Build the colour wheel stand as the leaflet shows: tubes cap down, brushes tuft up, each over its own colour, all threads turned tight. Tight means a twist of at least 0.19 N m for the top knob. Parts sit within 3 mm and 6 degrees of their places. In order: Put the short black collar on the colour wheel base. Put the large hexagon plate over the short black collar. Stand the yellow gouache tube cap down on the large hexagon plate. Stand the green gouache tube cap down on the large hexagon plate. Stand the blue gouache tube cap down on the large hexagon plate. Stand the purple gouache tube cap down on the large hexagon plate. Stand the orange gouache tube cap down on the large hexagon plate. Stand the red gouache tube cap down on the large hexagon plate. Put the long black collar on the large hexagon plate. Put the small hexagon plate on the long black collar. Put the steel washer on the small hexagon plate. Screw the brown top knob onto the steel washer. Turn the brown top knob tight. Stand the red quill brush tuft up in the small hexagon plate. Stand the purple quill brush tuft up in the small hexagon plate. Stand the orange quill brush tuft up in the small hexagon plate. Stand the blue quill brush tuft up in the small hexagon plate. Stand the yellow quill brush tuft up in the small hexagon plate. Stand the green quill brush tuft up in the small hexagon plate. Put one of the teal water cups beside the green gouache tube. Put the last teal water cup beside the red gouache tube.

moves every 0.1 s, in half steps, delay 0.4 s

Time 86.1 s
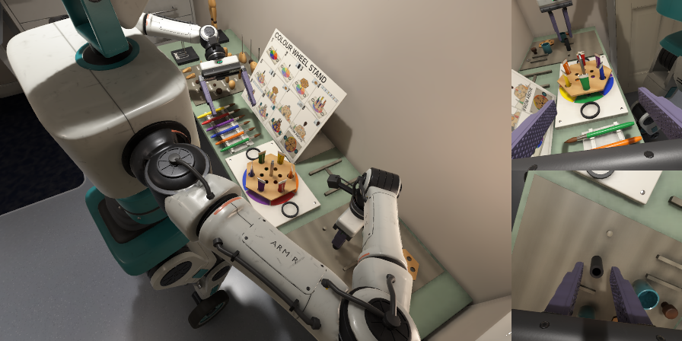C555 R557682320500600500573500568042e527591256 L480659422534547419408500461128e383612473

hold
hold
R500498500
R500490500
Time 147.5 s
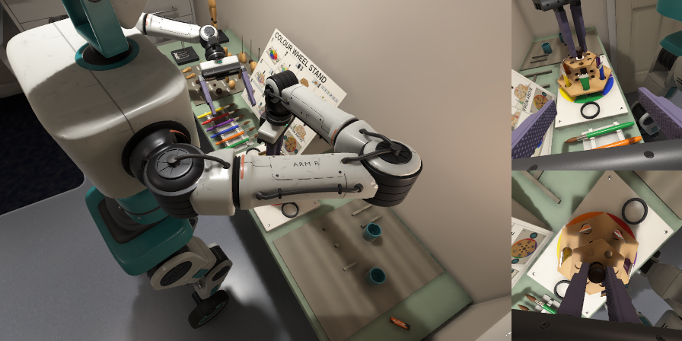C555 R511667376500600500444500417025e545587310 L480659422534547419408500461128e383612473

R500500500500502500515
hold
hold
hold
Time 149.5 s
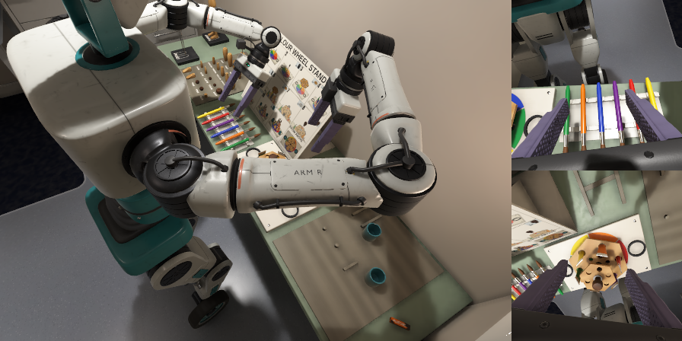C555 R538643378473596500499500400090e545583303 L473669435446578468450502587088e435600462

Re500498500 L510518530492590476500e463486525
L510518527488590477500e454484529
Re500498500 L509520523485590479500e442500533
L511516522481588481500e431508534
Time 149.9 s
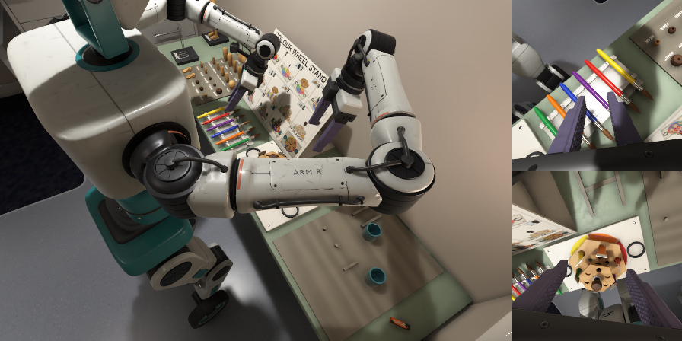C555 R538643378474597500499500400090e545583304 L473673443455589507518501598030e437593462

L511516519479588485500e434508529
L509518516476590491500e433508524
L505516514474590495500e441508518
L502516513474590499500e457506512
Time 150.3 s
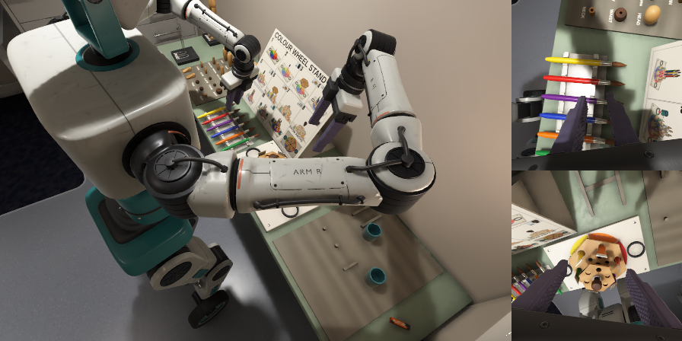C555 R538643378474596500499500400090e545583304 L476677449481596521577501564030e426591468

L501518514474592502500e475508506
L499514516475592506500
L496514515477590509500
L495514514481582511500
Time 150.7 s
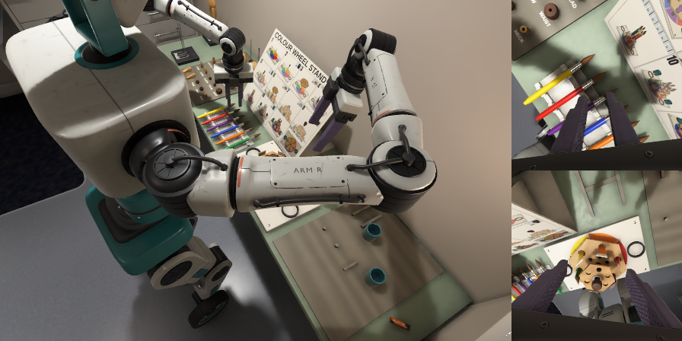C555 R538642378474597500499500400090e545582304 L477681453498600508600502501030e413592474

L495512514484572512500
L496508511488554511500
L498504507493536508500
L498502504498518504500
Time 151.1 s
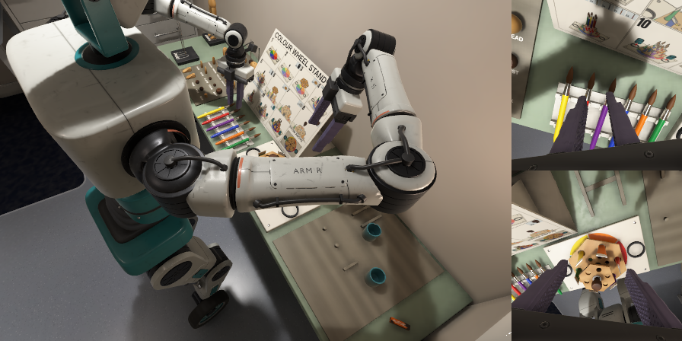C555 R538643378474597500499500400090e545583304 L477684456492599492578501437030e410595474

L498500501
hold
hold
L500512503502498499500
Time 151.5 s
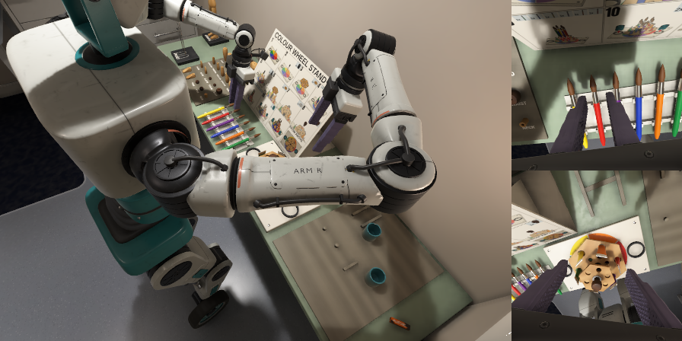C555 R538643378474597500499500400090e545583304 L476686458482598489551500414030e416597472

L500528503
L498542504500496500500e505514496
L498546501
L498534501
L498520501500500500470
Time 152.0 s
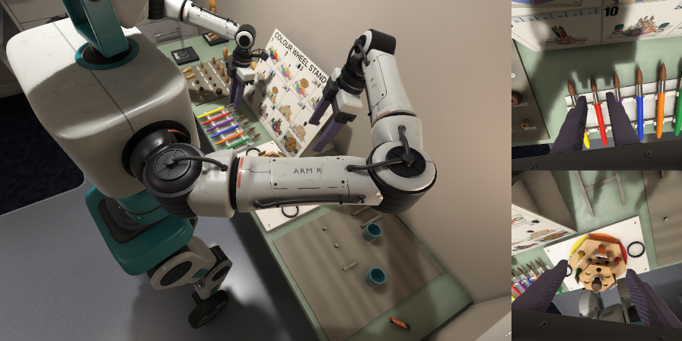C555 R538643378474597500499500400090e545583304 L476687458482598490551500414030e417598472

L500508500
hold
hold
hold
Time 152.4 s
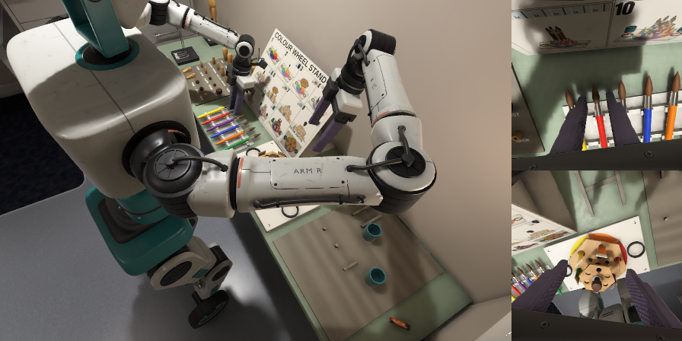C555 R538643378474597500499500400090e545583304 L476695459482598489552500415030e418601471

hold
L500498500
L500490500
L501478502
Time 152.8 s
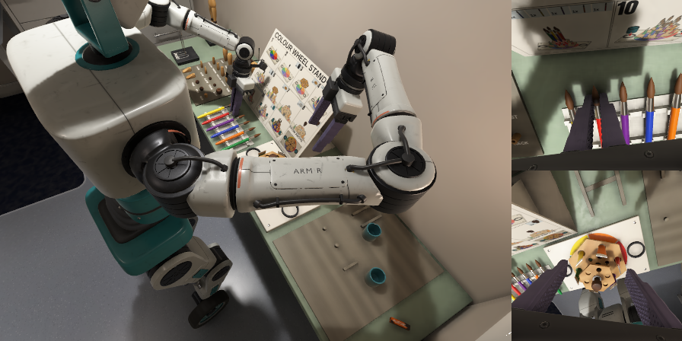C555 R538643378474597500499500400090e545583304 L476696459482598489552500415010e418602471

L510460503502500493500
L520442503508500487500
L542426506513502473500e472458513
L563416508516504461500e470454513
L584408503519506449500
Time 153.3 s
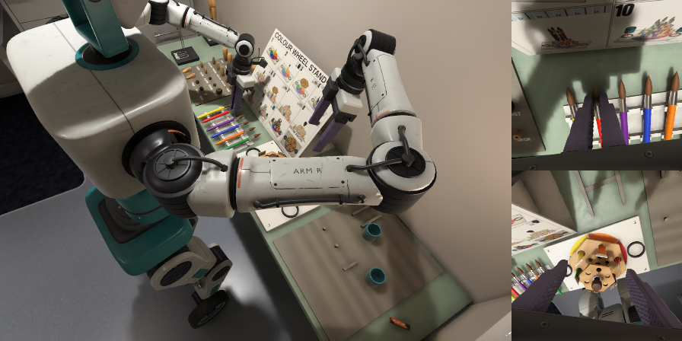C555 R538643378474597500499500400090e545583304 L476693459483598489552500415010e418601471

L598404497522510442500
L603402484519514439500
L601402468515518439500
L596402454510524440500
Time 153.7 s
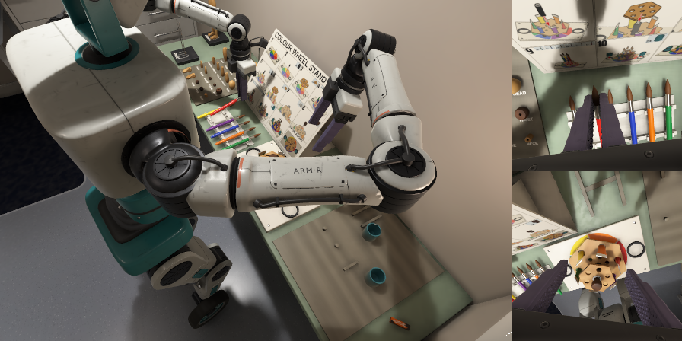C555 R538643378474596500499500400090e545583304 L487676460507600500550497413010e412592474

L589404442507526442500e487498502
Re500500500 L582408429505530446500e497504500
L574408418503534450500
L561410408501536454500
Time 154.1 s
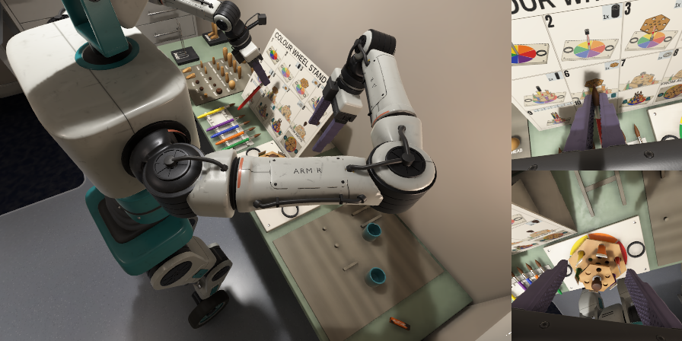C555 R538643378474596500499500400090e545583304 L507657457546588510539490408010e405588475

L553410401501538457500
L541412395499540461500
L531414390497544465500
L520416389496548468500
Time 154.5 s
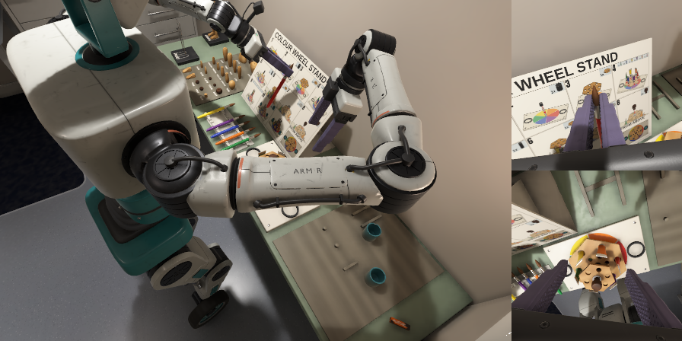C555 R538643378474597500499500400090e545583304 L526633439581559496507483402010e405589475

L510424386497548472500
L499448401496542478500
L494472425498536484500e539372461
L492484439499534486500e543388453
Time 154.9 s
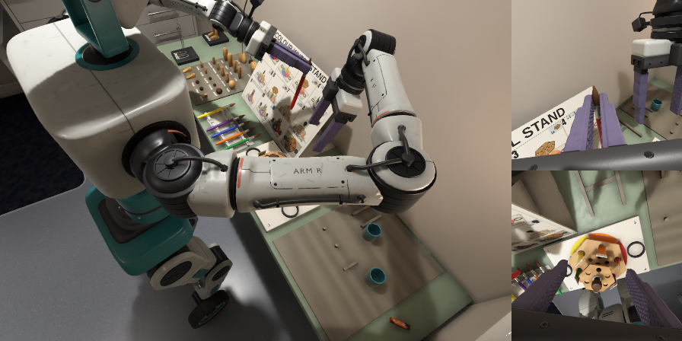C555 R538643378474597500499500400090e545583304 L535614415588535468471485405010e409589474

L480510423500542487500e554432452
L465542406500554487500
L451570407503564490500
L438588416505570494500e581546465
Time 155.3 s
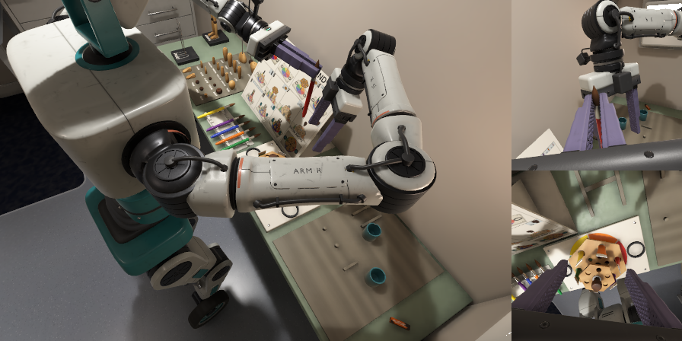C555 R538643378474597500499500400090e545583304 L535604395578520441442491419010e417570469

L435590436508564497500e568568474
L439584455507554500500e553570478
L457564472506538501500e537556483
L476540488504522499500e518538491
